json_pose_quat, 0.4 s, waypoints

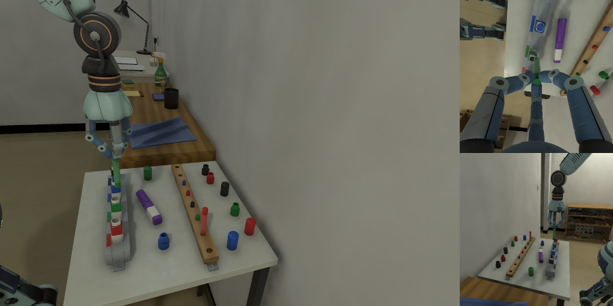R 346 -25 212, 2 0 -100, 97 -26 1, 7, tips 0 -10 146, 11 6 145, -10 6 146. Base. Camera 375 -611 519, 36 81 -46, 93 -35 11
{"arm": {"position": [0.346, -0.025, 0.212], "rotation": [0.004, 0.793, 0.609, 0.007], "gripper": 0.007, "thumb": [0.000, -0.010, 0.146], "index": [0.011, 0.006, 0.145], "middle": [-0.010, 0.006, 0.146]}, "base": [0.000, 0.000, 0.000]}

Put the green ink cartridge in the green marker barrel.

{"arm": {"position": [0.337, -0.037, 0.207], "rotation": [0.004, 0.793, 0.609, 0.002], "gripper": 0.004, "thumb": [0.000, 0.006, 0.137], "index": [-0.009, -0.005, 0.132], "middle": [0.010, -0.007, 0.132]}}
